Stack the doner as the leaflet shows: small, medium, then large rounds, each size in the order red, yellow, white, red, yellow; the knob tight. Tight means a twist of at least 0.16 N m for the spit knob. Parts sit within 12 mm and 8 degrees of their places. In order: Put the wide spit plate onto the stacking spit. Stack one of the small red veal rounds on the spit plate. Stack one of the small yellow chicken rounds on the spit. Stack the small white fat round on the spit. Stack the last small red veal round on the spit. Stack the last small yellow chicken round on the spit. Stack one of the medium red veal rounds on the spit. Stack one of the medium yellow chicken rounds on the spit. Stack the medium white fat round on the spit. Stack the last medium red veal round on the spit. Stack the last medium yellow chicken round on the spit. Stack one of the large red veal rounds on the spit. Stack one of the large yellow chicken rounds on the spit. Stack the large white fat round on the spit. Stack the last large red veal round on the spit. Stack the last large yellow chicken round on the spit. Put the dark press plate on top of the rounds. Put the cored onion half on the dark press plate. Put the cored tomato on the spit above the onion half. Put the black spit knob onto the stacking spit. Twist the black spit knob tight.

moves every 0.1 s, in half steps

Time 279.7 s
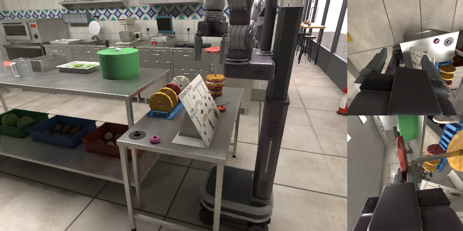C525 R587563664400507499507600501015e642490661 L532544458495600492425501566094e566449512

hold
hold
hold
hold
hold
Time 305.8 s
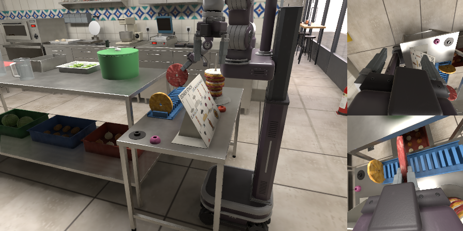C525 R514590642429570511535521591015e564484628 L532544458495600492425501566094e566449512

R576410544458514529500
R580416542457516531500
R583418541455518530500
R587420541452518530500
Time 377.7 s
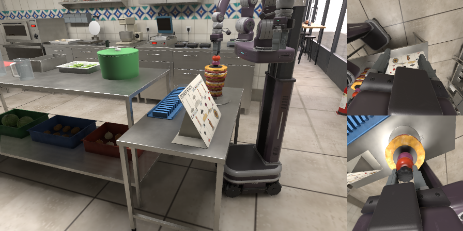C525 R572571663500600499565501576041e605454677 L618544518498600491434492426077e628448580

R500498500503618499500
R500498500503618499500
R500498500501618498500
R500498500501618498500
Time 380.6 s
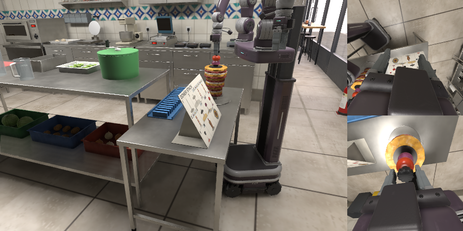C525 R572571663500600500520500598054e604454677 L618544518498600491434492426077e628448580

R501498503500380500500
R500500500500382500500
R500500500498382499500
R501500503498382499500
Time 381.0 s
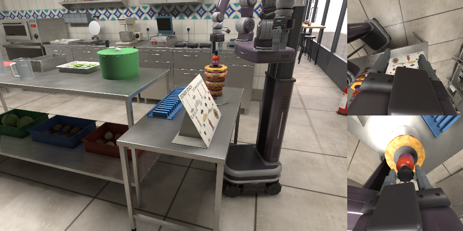C525 R572571663500600500435500576054e604454677 L618544518498600491434492426077e628448580

R501500503497382501500
R499498502499382502500
R499498502500382500500
R501500503500382500500
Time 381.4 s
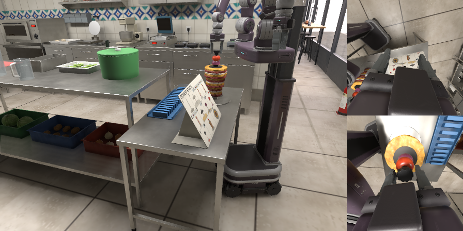C525 R572571663500600500400500497054e605454677 L618544518498600491434492426077e628448580

R499500502498382499500
R500498500498384499500
R500498500499390502485
R501500503499432502500
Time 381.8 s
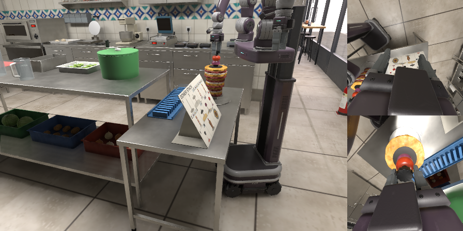C525 R572571663500600500434500425041e605454677 L618544518498600491434492426077e628448580

R501500503500476500500
R499500502500496500496
hold
hold
R499500502500510500500
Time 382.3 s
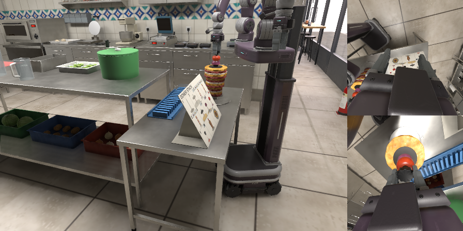C525 R572571663500600500438500422040e605454677 L618544518498600491434492426077e628448580

R499500502500550500500
R499500502500594500500
R499500502500614500500
R499500502502618501500
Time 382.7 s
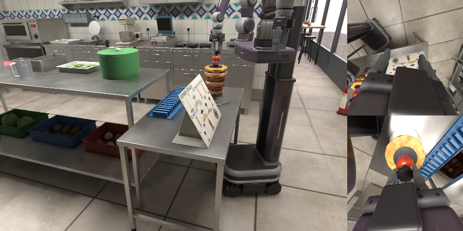C525 R572571663500600500409500459040e605454677 L618544518498600491434492426077e628448580

R499500502502620501500
R499500502500620500500
R499500502500618500500
R499500502500618500500
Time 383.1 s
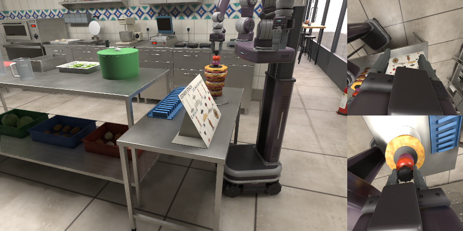C525 R572571663500600500417500556040e605454677 L618544518498600491434492426077e628448580

R499500502500618500500
R499500502502618501500
R499500502503618499500
R499500502503618499500
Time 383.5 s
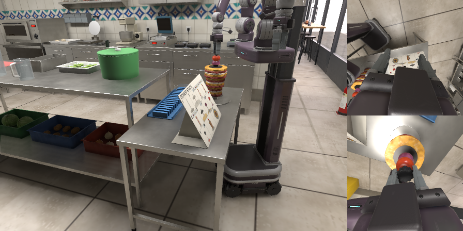C525 R572571663500600500492500600040e605454677 L618544518498600491434492426077e628448580

R499500502502618501500
R499500502502620501500
R499500502502618501500
R499500502503618499500
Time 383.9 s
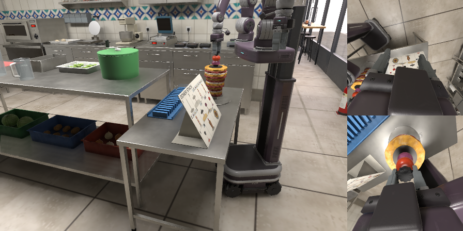C525 R572571663500600499565501576040e605454677 L618544518498600491434492426077e628448580

R500500500503618499500
R500500500500620500500
R500500500500618500500
R499500502500620500500
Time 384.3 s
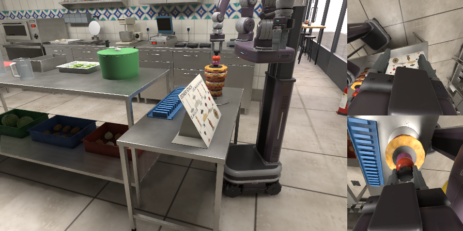C525 R572571663500600500599500485040e605454677 L618544518498600491434492426077e628448580

R499500502500618500500
R497500501502610501500
R497500501502568501500
R497500501500524500500
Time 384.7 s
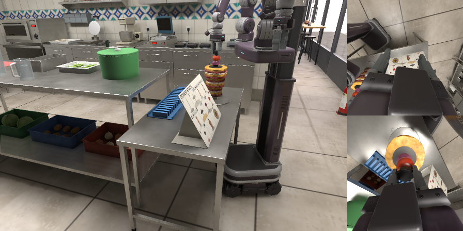C525 R572571663500600500564500423040e605454677 L618544518498600491434492426077e628448580

R497500501500504500500
hold
R497500501500498500514
hold
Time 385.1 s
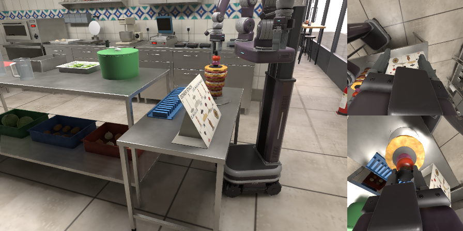C525 R572571663500600500562500422054e605454677 L618544518498600491434492426077e628448580

hold
hold
R503500502500492500500
R503500502500450500500
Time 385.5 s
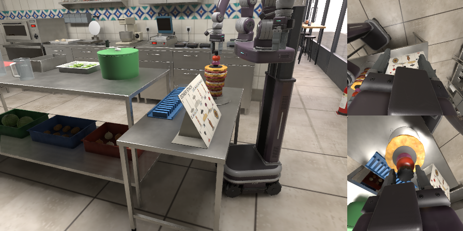C525 R572571663500600500564500423054e604454677 L618544518498600491434492426077e628448580

R501498503500406500500
R499498502498386499500
R500500500498382499500
R500500500498382499500
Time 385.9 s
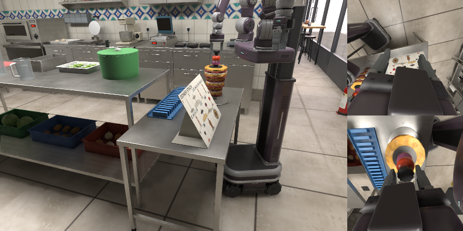C525 R572571663500600500598500481054e605454677 L618544518498600491434492426077e628448580

R501500503498382499500
R501500503498382499500
R501500503498380499500
R499498502498382499500
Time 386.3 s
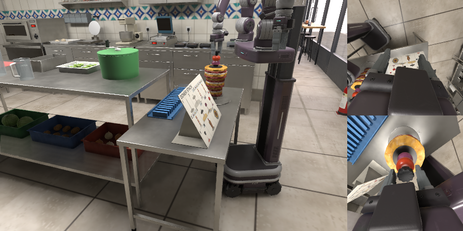C525 R572571663500600500568500573054e605454677 L618544518498600491434492426077e628448580

R499498502498384499500
R502500501497380501500
R502500501497382501500
R499498502500382500500
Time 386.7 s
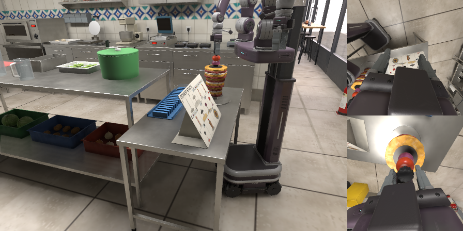C525 R572571663500600499486501599054e605454677 L618544518498600491434492426077e628448580

R499498502500382500500
R501500503500382500500
R501500503498382499500
R499500502498382499500
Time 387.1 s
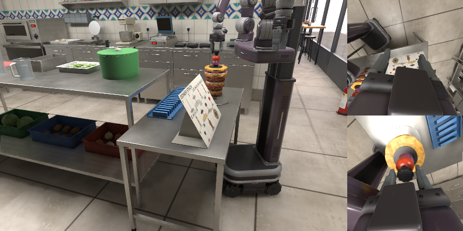C525 R572571663500600500414500551054e605454677 L618544518498600491434492426077e628448580

R499500502500382500500
R500498500499380502500
R500498500497382501500
R501500503498382499500
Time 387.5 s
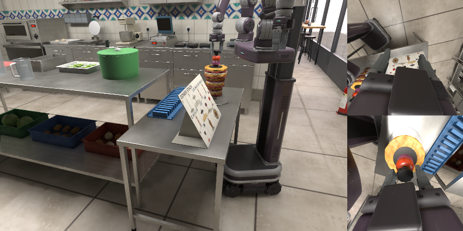C525 R572571663500600499406500465054e605454677 L618544518498600491434492426077e628448580

R501500503500390500484
R499498502500432500500
R499498502499476502500
R499498502499496502496
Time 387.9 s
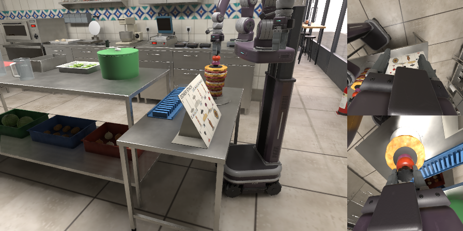C525 R572571663500600500437500422041e605455677 L618544518498600491434492426077e628448580

R499498502500508500500
R499498502500550500500
R499498502500596500500
R499498502500616500500
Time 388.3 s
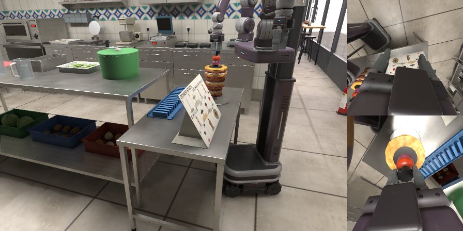C525 R572571663500600500413500450040e605455677 L618544518498600491434492426077e628448580

R499498502502618501500
R499500502502618501500
R499500502500618500500
R499500502500618500500
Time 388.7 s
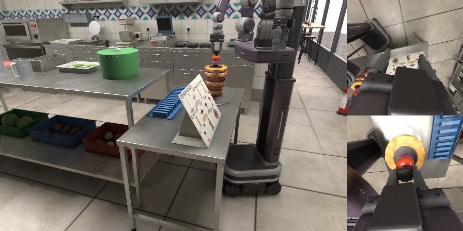C525 R572571663500600500407500536040e605455677 L618544518498600491434492426077e628448580

R499500502500618500500
R499498502502618501500
R499498502502620501500
R499498502502618501500
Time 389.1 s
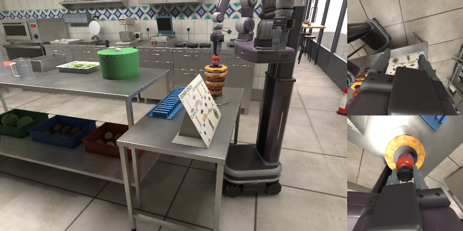C525 R572571663500600500459500591041e605455677 L618544518498600491434492426077e628448580

R499500502502618501500
R499500502502618501500
R499500502503618499500
R499500502503618499500
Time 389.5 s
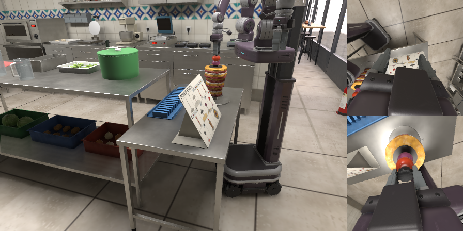C525 R572571663500600499546501589040e605455677 L618544518498600491434492426077e628448580

R499498502503618499500e493496496 Le500502500
R499498502502618501500
R499498502500618500500
R499500502500618500500
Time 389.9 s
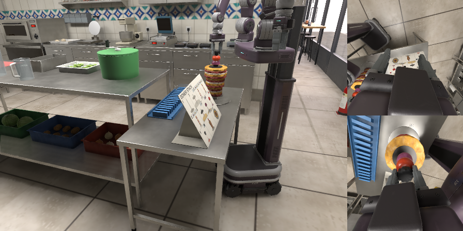C525 R572571663500600500600500508040e604454677 L618544518498600491434492426077e628449580

R499500502502618501500
R499500502502618501500
R499500502500610500500
R499500502500568500500
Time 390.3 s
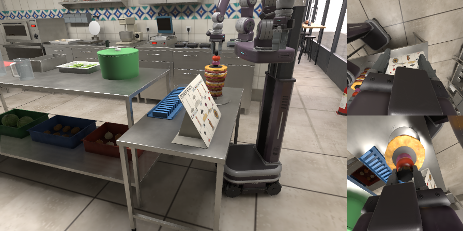C525 R572571663500600499570500429040e604454677 L618544518498600491434492426077e628449580

hold
R499498502500504500500
hold
hold
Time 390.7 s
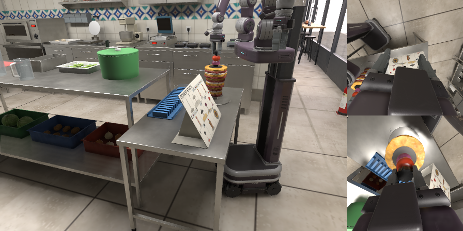C525 R572571663500600499562499422040e604454677 L618544518498600491434492426077e628449580

R499498502500500500514
hold
hold
hold
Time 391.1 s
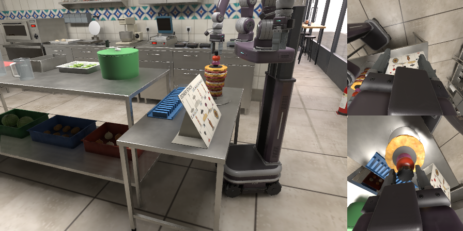C525 R572571663500600499562499422054e604454677 L618544518498600491434492426077e628449580

R500500500500492500500
R500500500500450500500
R501500503500408500500
R501500503498388499500
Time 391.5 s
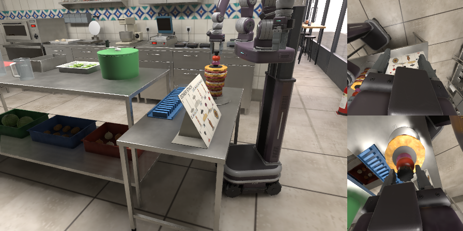C525 R572571663500600500580500440054e604454677 L618544518498600491434492426077e628449580

R502500501498384499500
R500500500497384501500
R499498502497384501500
R501498503500386500500
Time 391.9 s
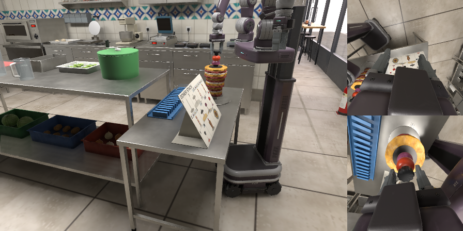C525 R572571663500600499594500533054e604454677 L618544518498600491434492426077e628449580

R501500503500386500500
R499500502498384499500
R499498502498384499500
R502498501500386500500
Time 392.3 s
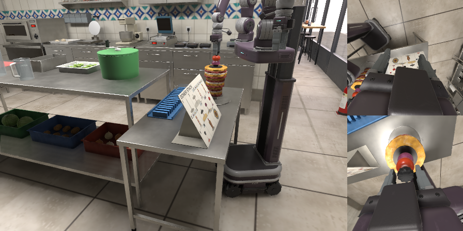C525 R572571663500600500534500594054e604454677 L618544518498600491434492426077e628449580

R502500501500386500500
R501500503498384499500
R499500502498384499500
R499500502500384500500
